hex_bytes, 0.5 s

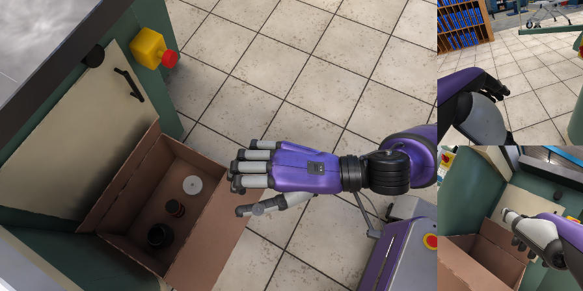R 49 798 157, -58 81 -7, -80 -56 19, 0, tips 112 167 140, 40 141 183, 9 147 194, -23 137 185, -55 120 159. L -55 687 -318, -36 91 20, 47 0 88, 168, tips 26 18 216, 37 -182 218, 7 -183 219, -22 -184 213, -49 -181 180. Camera 1193, -6 93 36, 100 6 0

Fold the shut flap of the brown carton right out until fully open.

4F26A44307DA78F835FFF8008008008008008008008008008008008008008008007FF800800800800800000800800800800800800800800800800800800800800800
